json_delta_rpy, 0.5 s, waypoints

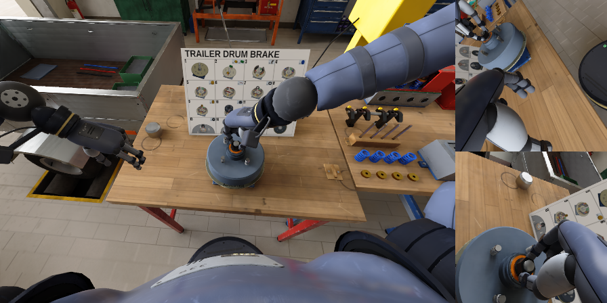R 404 -70 1006, -1 0 -100, 72 69 -1, 9, tips 14 30 124, 15 62 125, 6 45 63, -10 43 56, -22 42 51. L 390 249 987, 0 0 -100, 17 99 0, 75, tips 15 -2 124, 24 -92 125, 6 -92 125, -10 -40 66, -21 -39 60. Base. Head -7 56. Camera 122 -9 1393, 55 -7 -83, -13 -99 0

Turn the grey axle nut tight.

{"right": {"position": {"x": -3.0, "y": -0.1, "z": -0.8}, "rotation": {"roll": -0.4, "pitch": -0.5, "yaw": -57.7}, "grip": 0.00, "thumb": {"thumb_x": 7.3, "thumb_y": 28.8, "thumb_z": -11.1}, "index": {"index_x": 6.4, "index_y": -30.3, "index_z": -13.9}, "middle": {"middle_x": -0.1, "middle_y": -0.7, "middle_z": 0.5}, "ring": {"ring_x": -0.2, "ring_y": 0.3, "ring_z": -0.1}, "little": {"little_x": 1.1, "little_y": -1.8, "little_z": 1.4}}, "left": {"position": {"x": -1.0, "y": 0.6, "z": 1.0}, "rotation": {"roll": 0.0, "pitch": -0.1, "yaw": 0.0}, "thumb": {"thumb_x": -0.1, "thumb_y": 0.3, "thumb_z": -0.5}, "index": {"index_x": 0.1, "index_y": -0.2, "index_z": 0.0}, "middle": {"middle_x": -0.2, "middle_y": -0.4, "middle_z": -0.1}, "ring": {"ring_x": -0.1, "ring_y": -0.1, "ring_z": -0.5}, "little": {"little_x": 0.4, "little_y": -0.5, "little_z": -0.4}}, "base": {"forward": 0.4, "left": 0.0, "turn_left": 0.0}, "head": {"pan": 0.1, "tilt": 0.0}}
